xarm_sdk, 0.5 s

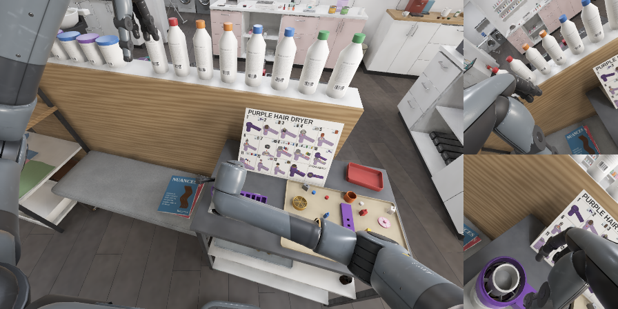R 523 53 1023, 3 0 -100, 100 -4 3, 34, tips 17 11 123, 27 80 125, 6 44 69, -13 41 61. L 562 252 1470, 0 0 -100, -100 0 0, 96, tips 17 13 122, 29 -106 123, 6 -107 125, -18 -107 121. Base. Camera 128 10 1624, 66 7 -75, 10 -99 0
right.set_servo_cartesian([523.3, 52.9, 1023.3, 178.4, 0.1, 87.9])
right.set_gripper_position(300)
right.move_thumb(16.9, 11.4, 123.4)
right.move_index(26.6, 80.0, 125.1)
right.move_middle(5.6, 43.6, 68.6)
right.move_ring(-13.3, 40.5, 60.7)
left.set_servo_cartesian([561.6, 252.3, 1470.4, 180.0, -0.1, -90.0])
left.set_gripper_position(850)
left.move_thumb(16.8, 12.6, 122.0)
left.move_index(29.1, -106.0, 123.5)
left.move_middle(5.6, -106.9, 124.6)
left.move_ring(-18.0, -107.0, 121.0)
base.move(0.0, 0.0, 0.0)

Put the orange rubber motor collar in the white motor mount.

right.set_servo_cartesian([541.9, -71.9, 1014.8, 178.7, -0.2, 78.6])
right.set_gripper_position(251)
right.move_thumb(16.8, 16.0, 123.4)
right.move_index(26.2, 77.7, 125.1)
right.move_middle(5.6, 43.6, 74.9)
right.move_ring(-13.4, 40.3, 66.4)
left.set_servo_cartesian([561.8, 250.7, 1471.0, 180.0, 0.0, -90.0])
